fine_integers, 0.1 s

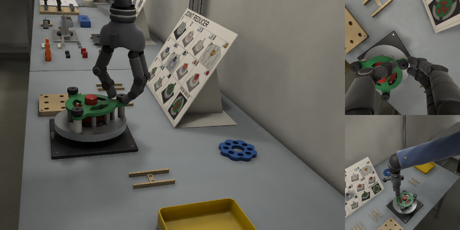R 557 -503 117, 0 0 -100, 58 -81 -1, 24, tips 0 -24 176, 15 22 178, -15 23 178. Base. Camera 141 -1259 450, 56 72 -41, 81 -58 8
55662,-50270,11728,-29857,-9614,46,2382,0,-2402,17641,1517,2186,17772,-1517,2272,17806,0,0,0

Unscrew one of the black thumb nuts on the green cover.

55737,-50269,11761,-30906,-5507,37,2480,0,-2388,17640,1517,2318,17772,-1517,2289,17812,1,6,1
